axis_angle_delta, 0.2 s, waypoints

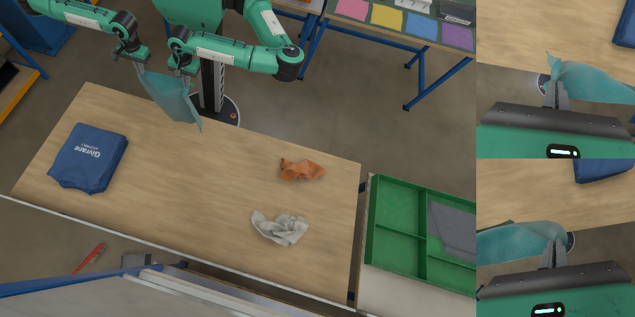R 447 -100 1280, 6 0 -100, 0 -100 0, 4. L 447 105 1285, 7 0 -100, 1 -100 0, 3. Base. Camera 1047 439 2123, -38 -4 -93, -28 96 8

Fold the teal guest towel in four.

right position: 4.8 0.0 0.8; rotation: -0.03 -1.00 -0.01 2.8; gripper: 0.5
left position: 4.8 -0.1 0.9; rotation: -0.06 -1.00 -0.03 2.8; gripper: 0.0
base: 0.0 0.0 0.0
